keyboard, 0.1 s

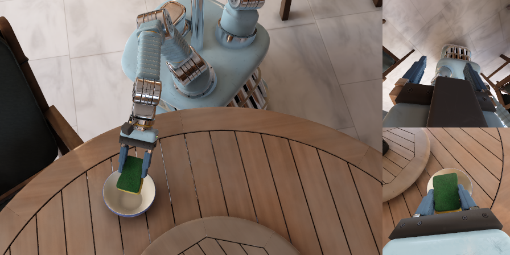R -159 1561 804, -18 67 -72, -97 0 25, 55. L 513 1557 1489, 0 100 0, -57 0 -82, 94. Camera 1686, 0 86 52, 100 0 0

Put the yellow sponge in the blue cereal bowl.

R> a2 f6 s2 x2
